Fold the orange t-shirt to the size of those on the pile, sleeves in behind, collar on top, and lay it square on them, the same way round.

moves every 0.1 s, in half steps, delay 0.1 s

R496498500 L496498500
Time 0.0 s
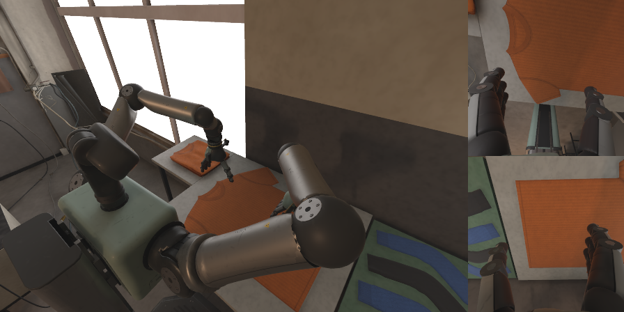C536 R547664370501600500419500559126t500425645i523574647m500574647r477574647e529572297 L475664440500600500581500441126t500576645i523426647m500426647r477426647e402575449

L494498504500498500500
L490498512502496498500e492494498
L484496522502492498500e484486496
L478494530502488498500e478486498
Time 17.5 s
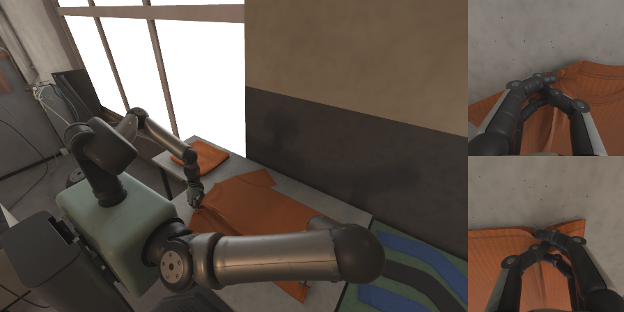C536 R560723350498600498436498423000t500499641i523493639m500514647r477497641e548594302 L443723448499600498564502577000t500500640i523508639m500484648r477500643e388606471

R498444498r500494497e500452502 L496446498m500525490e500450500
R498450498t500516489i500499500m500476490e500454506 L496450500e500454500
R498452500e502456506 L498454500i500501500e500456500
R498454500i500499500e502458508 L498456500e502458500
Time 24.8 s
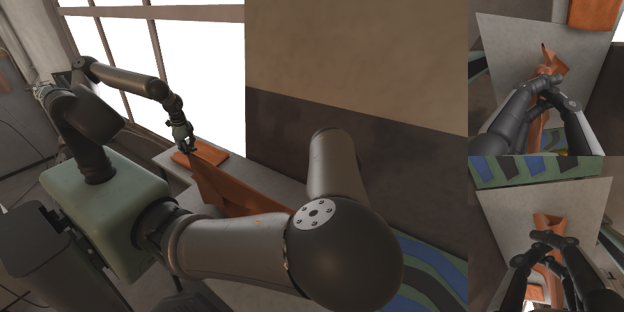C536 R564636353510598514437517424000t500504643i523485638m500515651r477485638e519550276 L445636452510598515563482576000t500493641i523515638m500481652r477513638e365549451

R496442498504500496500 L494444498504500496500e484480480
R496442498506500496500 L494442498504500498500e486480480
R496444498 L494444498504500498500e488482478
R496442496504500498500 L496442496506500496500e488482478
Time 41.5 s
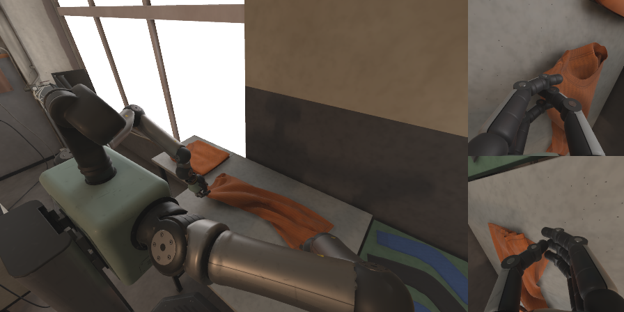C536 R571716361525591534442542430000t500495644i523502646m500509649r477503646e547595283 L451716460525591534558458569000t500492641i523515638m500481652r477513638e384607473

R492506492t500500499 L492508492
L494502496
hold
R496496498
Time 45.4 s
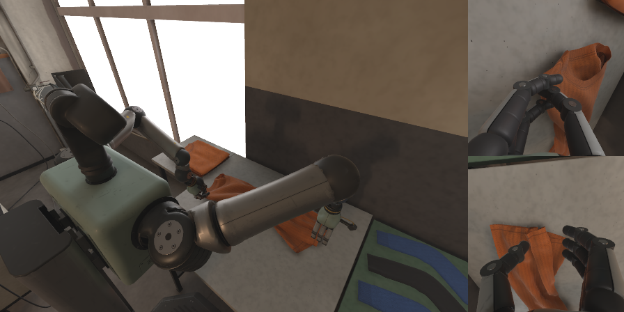C536 R585704385500600500436500423055t500463645i523535647m500535647r477535647e548583335 L450717459525591534558458569000t500493641i523515638m500481652r477513638e384608473

R496526498e500532504 Le498510500
R496528500e500534506 L498496498e496510500
R498532500e500538506 Le496512500
R498536500e500542506 Le496514500
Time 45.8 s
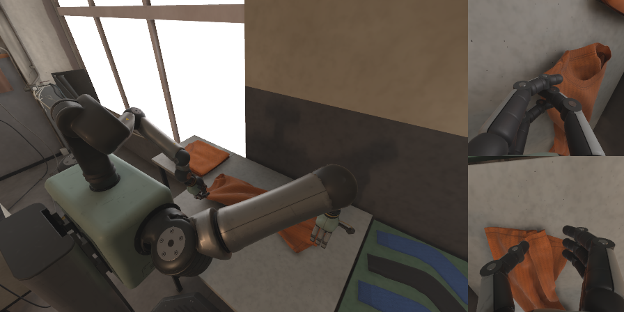C536 R585711384500600500436500423055t500463645i523535647m500535647r477535647e549590335 L450717459525591534558458570000t500493641i523515638m500481652r477513638e383610473

R498536500e500540506 Le496512498
R498532498e500538506 Le498512498
R498530498e498536504 L496500498e496512498
R496524498e498532504 Le496512498
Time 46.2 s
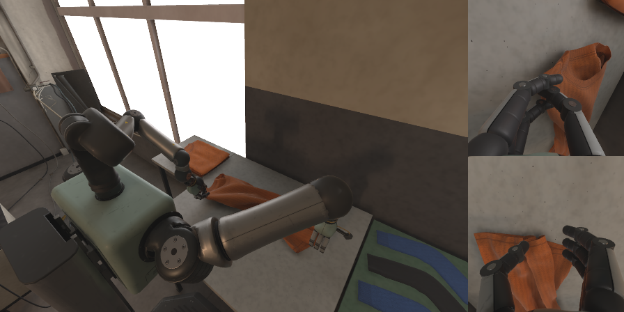C536 R585719384500600500436500423055t500463645i523535647m500535647r477535647e549598335 L450717459525591534558458570000t500493641i523515638m500481652r477513638e382613473

R496516500e500526504
R498506500e500514506
Re500508508
hold
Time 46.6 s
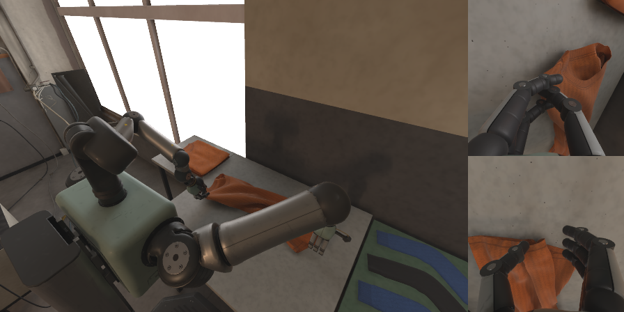C536 R585721384500600500436500423055t500463645i523535647m500535647r477535647e548601335 L450717459525591534558458570000t500493641i523515638m500481652r477513638e381614473

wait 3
R494498506502500500500t500501500
R490498512502500498500t500502500i500498500m500498500r500498500
R486500518504500496500t500503500
R482500522504500496500t500508499i500495499m500495499r500495499
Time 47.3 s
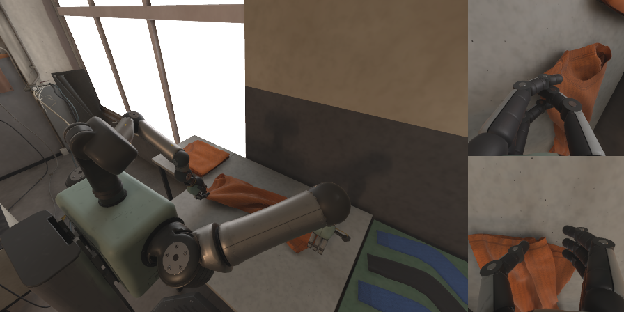C536 R584721386501600501436501423054t500463645i523535647m500535647r477535647e548601335 L450717459525591534558458570000t500493641i523515638m500481652r477513638e381614473

R484500522504500496500t500502500i500498500m500498500r500498500
R486500518504500496500t500506499i500496499m500496499r500496499
R488504512504500498500t500500501i500499500m500499500r500499500
R492506508504500498500
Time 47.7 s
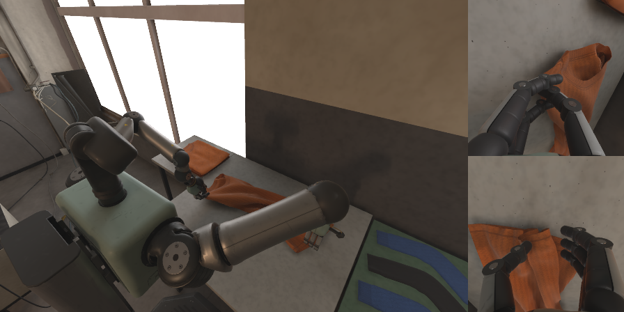C536 R581722391503600504436505423045t500468644i523531646m500531646r477531646e548601336 L450717459525591534558458570000t500493641i523515638m500481652r477513638e381614473

R494512504
R494518504t500499500
R496518502
R498514500
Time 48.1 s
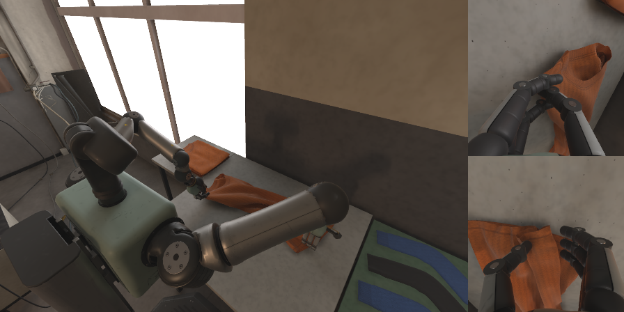C536 R580726392504600505436507423046t500467645i523531646m500531646r477531646e549603337 L450717459525591534558458570000t500492641i523515638m500481652r477513638e381614473

R498508500
hold
hold
R498496498
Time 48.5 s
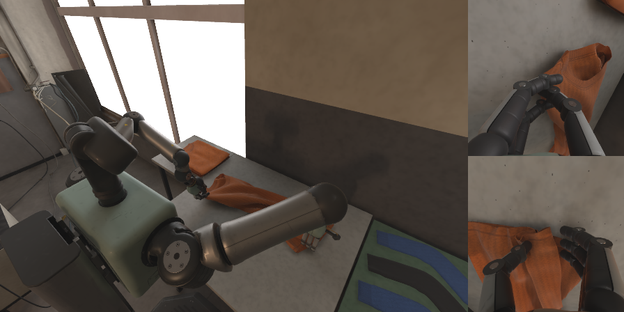C536 R580727392504600505436507423046t500467645i523531646m500531646r477531646e549604338 L450717459525591534558458570000t500493641i523515638m500481652r477513638e381614473

Rt500502500i500499500m500499500r500499500
R498498498
R498500500t500506499i500498500m500498500r500498500
Rt500503500i500498500m500498500r500498500
Ri500499500m500499500r500499500
Rt500505499i500497500m500497500r500497500
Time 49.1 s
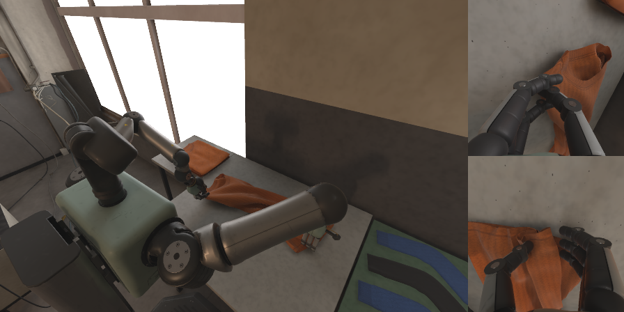C536 R580728392504600505436507423041t500471645i523529646m500529646r477529646e549604338 L450717459525591534558458570000t500493641i523515638m500481652r477513638e381614473

Rt500510497i500495499m500495499r500495499
R498498498t500511497i500494499m500494499r500494499
Rt500509498i500495499m500495499r500494499
Rt500506499i500496500m500495500r500495500
